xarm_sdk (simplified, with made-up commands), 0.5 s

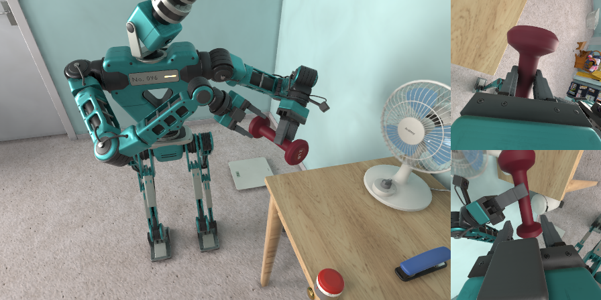R 307 281 242, -5 76 -65, 28 -61 -74, 60. L 349 362 193, 50 -44 -75, 25 -76 60, 34. Camera 976 50 724, -75 16 -64, 21 98 0
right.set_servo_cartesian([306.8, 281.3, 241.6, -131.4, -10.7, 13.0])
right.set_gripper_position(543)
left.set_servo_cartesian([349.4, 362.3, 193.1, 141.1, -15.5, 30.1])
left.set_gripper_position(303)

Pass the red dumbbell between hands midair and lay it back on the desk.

right.set_servo_cartesian([301.9, 341.1, 191.0, -131.8, -10.5, 13.1])
left.set_servo_cartesian([348.7, 362.4, 195.4, 141.0, -15.2, 30.2])
left.set_gripper_position(0)
